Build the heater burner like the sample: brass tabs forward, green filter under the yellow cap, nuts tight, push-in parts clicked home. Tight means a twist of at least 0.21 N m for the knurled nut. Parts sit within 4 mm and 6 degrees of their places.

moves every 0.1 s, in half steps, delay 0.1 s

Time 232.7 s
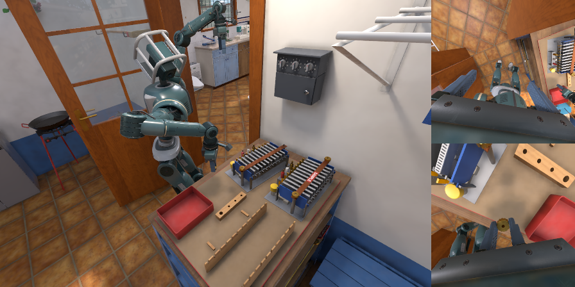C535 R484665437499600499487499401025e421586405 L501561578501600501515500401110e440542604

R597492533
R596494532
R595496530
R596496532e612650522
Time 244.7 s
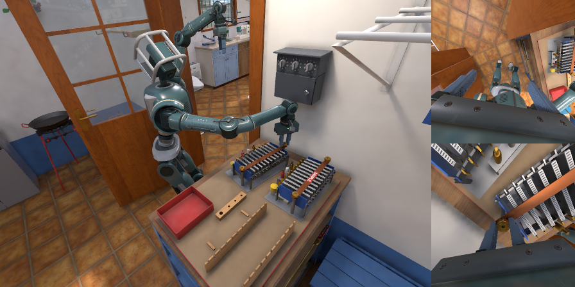C535 R573665471499600499400499501025e501619452 L501561578501600500515500401110e440542604

R501500501501610501500
R501500501501608501500
R501500501501608501500
R501500501501608501500
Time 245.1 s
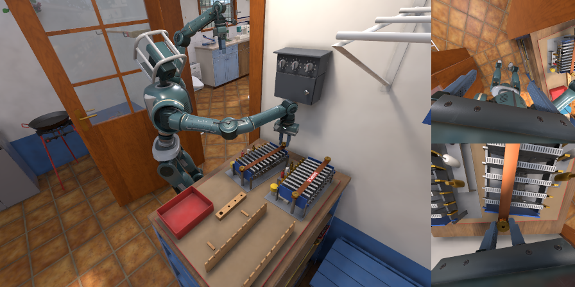C535 R573665471500600500425500567025e501621453 L501561578501600501515500401110e440542604

R501500501503608500500
R503500500503610500500
R503500500503610500500
R503500500503608500500
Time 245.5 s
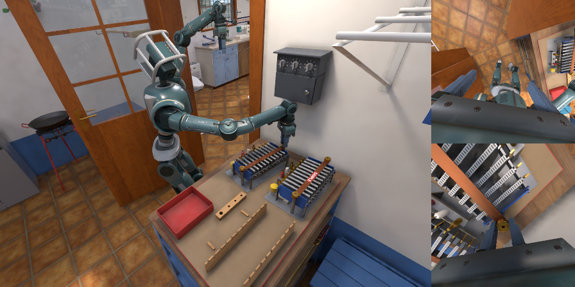C535 R573665471500600500509500600025e501622452 L501561578501600500515500401110e440542604

R503500500503608500500e503512506
R504500499503610500500
R504500499503608500500
R503500497501608499500
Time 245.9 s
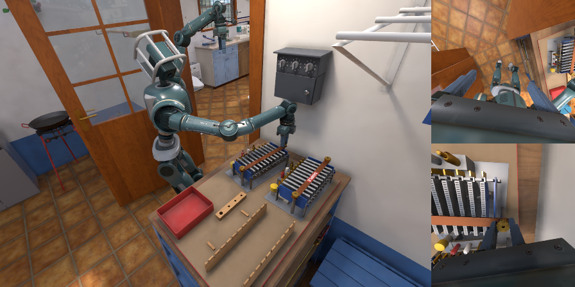C535 R573665471501600500571499570025e501624453 L501561578501600500515500401110e440542604

R503500497501610499500
R503500497500608500500
R503500497500608500500
R501500496500610500500
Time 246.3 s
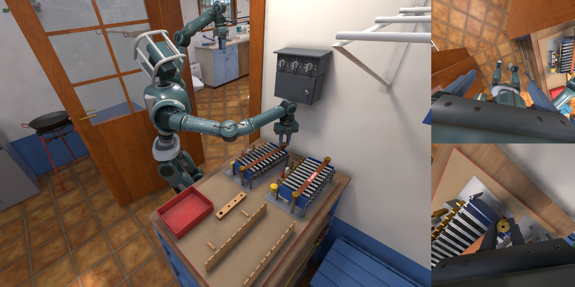C535 R573665471501600499599499486025e501625454 L501561578501600500515500401110e440542604

R501500496500608500500
R500500497500594500500
R500500497500574500500
R500500497500542500500
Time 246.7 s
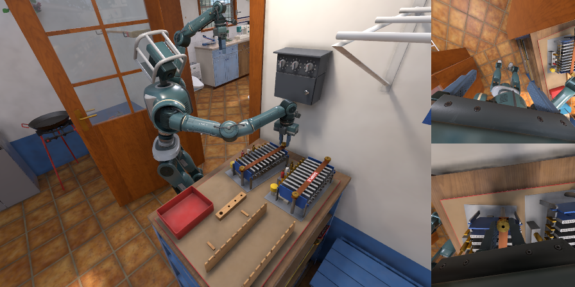C535 R573665471501600499567498425025e502626455 L501561578501600500515500401110e440542604

R500500497500516500500
hold
hold
R500500497500464500511
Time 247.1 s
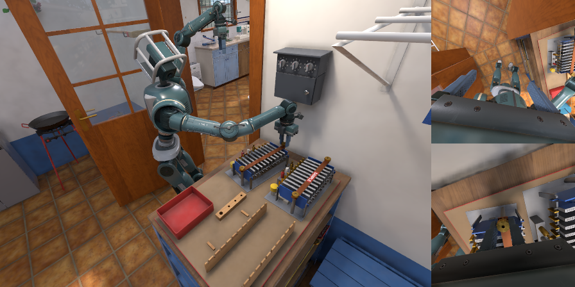C535 R573665471501600498561498421025e502626455 L501561578501600500515500401110e440542604

R500500497501428499500
R501500499501406499500
R500500500500396500500e499500499
R499500501499392499500
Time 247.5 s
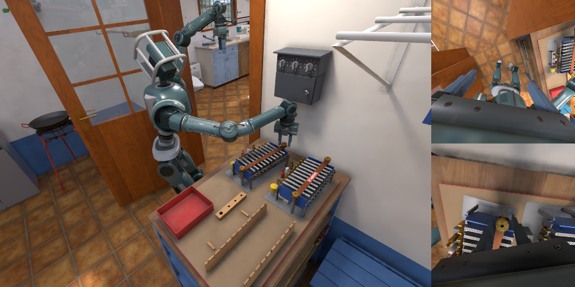C535 R573665471502600500596498474036e501626454 L501561578501600500515500401110e440542604

R500500503499392499500
R500500500500392500500
R500500500500392500500
R500500500500392500500
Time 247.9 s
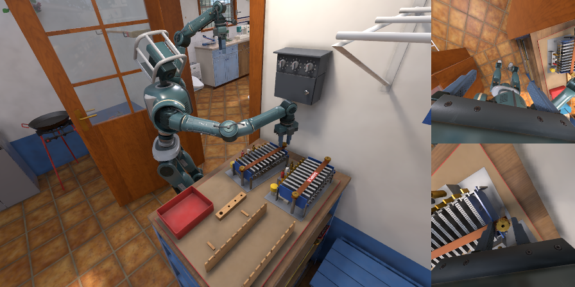C535 R573665471501600501590499543036e501625453 L501561578501600500515500401110e440542604

R500500500499392499500
R500500500500392497500
R500500500501392499500
R500500500500392500500
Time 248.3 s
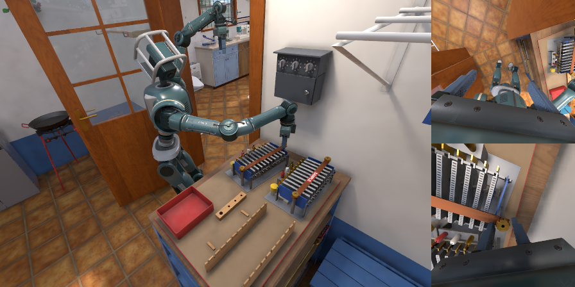C535 R573665471500600501520498598036e501623452 L501561578501600501515500401110e440542604

R500500500499392499500
R500500500499392499500
R500500500500392500500
R500498500500392500500
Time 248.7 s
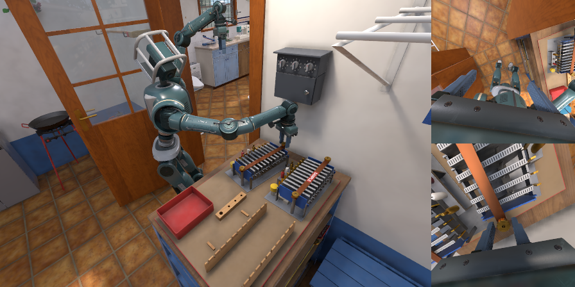C535 R573665471499600501442499581036e502621453 L501561578501600501515500401110e440542604

R500498500501392499500
R499500499501392499500
R500502500499392499500
R500500500499392499500
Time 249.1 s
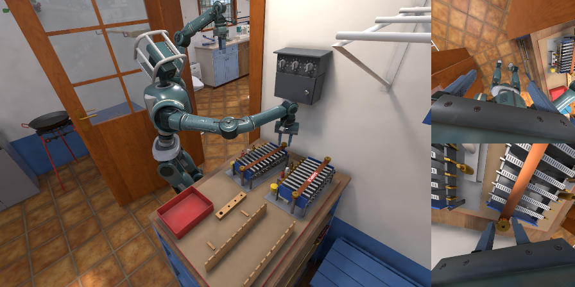C535 R573665471499600500401499513036e501620452 L501561578501600501515500401110e440542604

R500500500500392500500
R500500500500392500500
R500500500500392500500
R500500500499390499500
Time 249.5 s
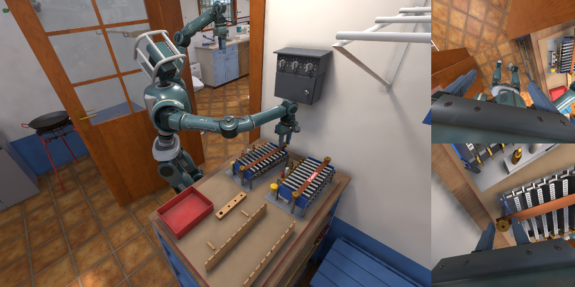C535 R573665471499600499423499437036e502618452 L501561578501600500515500401110e440542604

R500500500499394499500
R500500500500406500500
R501500499500426500464e501502501
R501500499500458500500
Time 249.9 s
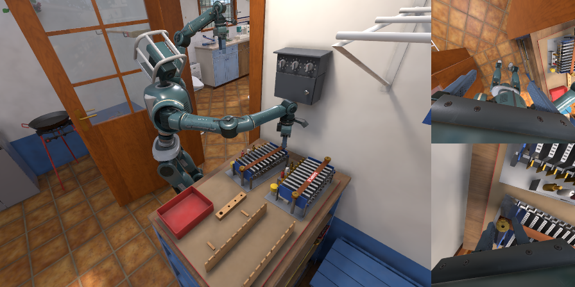C535 R573665471500600498481499402036e501618452 L501561578501600501515500401110e440542604

R500500500500486500500
hold
R499500499
hold
hold
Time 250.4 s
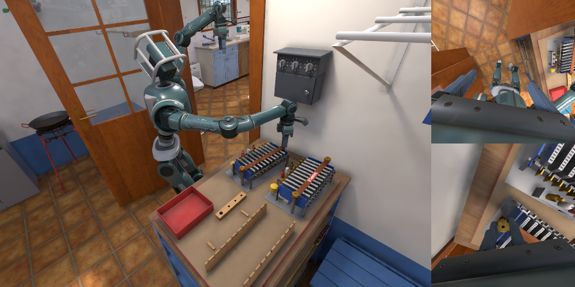C535 R573665471500600499488499401025e501618452 L501561578501600500515500401110e440542604

hold
R499500499500534500500
R499500499501570501500
R499500499501594501500
R497500500501604501500
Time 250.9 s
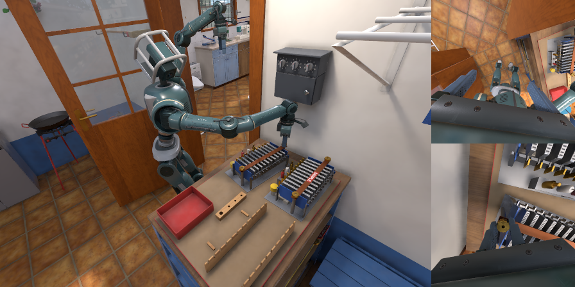C535 R573665471500600499447499415025e501618452 L501561578501600500515500401110e440542604

R497500500501608501500
R499500501501608501500
R499500501501608501500
R499500501501608501500
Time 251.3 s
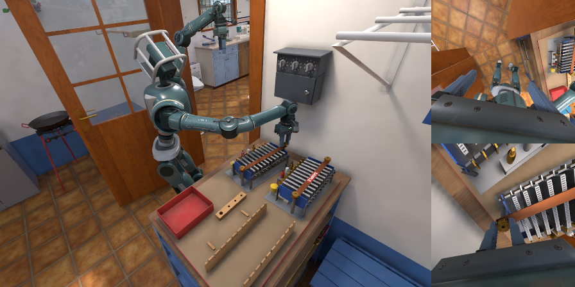C535 R573665471500600499402499481025e501619452 L501561578501600500515500401110e440542604

R499500501501608501500e503512506
R501500501501608501500
R501500501501608501500
R501500501501610501500
